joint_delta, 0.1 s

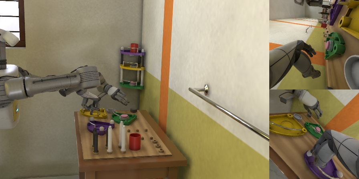R joints 100 20 -92 116 53 -79 110, 521 174 78, 0 0 -100, 97 26 0, 0, tips 22 47 87, 19 50 134, 6 47 80, -11 43 72. L joints 38 64 -26 88 128 -41 -103, 753 334 90, 75 -31 -58, 5 90 -43, 64, tips 12 -11 134, 26 -91 136, 7 -90 136, -11 -43 72. Torso joints 555. Base. Camera 364 -1765 663, 20 95 -22, 98 -20 3

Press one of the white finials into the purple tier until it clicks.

R495501496497494503498500t500500500i500502500m500500500r500500500 L500500500500500500500501t500501500i500500500m500500500r500500500
